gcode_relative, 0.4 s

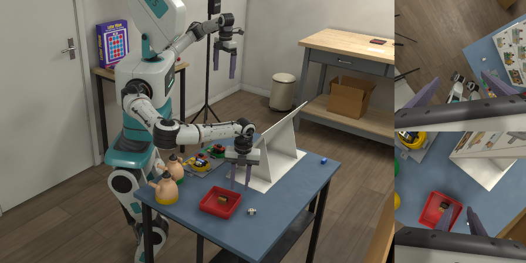R 487 -329 73, 0 1 -100, 100 0 0, 42. L 360 289 317, 0 0 -100, 64 -77 0, 128. Base. Camera 485 -1594 979, -12 87 -47, 99 14 2

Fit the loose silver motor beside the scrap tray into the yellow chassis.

T1 G91 G1 X45.7 Y-57.3 Z-13.1 A-0.3 B0.4 C8.6 S41.7
